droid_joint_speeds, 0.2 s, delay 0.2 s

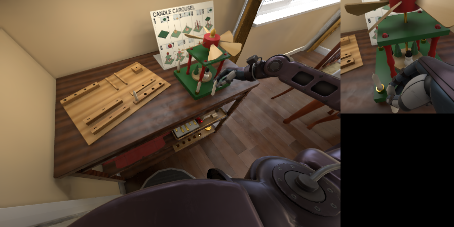R joints 67 89 -72 107 109 -42 38, 458 -307 124, 1 69 -72, 97 -19 -17, 8, tips 12 28 105, 20 49 106, 5 48 105, -9 34 52, -18 33 48. Torso joints 536. Base. Camera 118 -18 484, 53 -12 -84, -22 -98 0

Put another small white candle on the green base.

[-0.03, -0.31, 0.09, -0.92, 0.16, 0.09, -0.33, 1.00, 0.000, 0.000, 0.000, 0.000, 0.000, 0.000, 0.000, 0.000, 0.000, 0.000, 0.000, 0.000, 0.000, 0.000, 0.000, 0.000, 0.000, 0.000, 0.00]
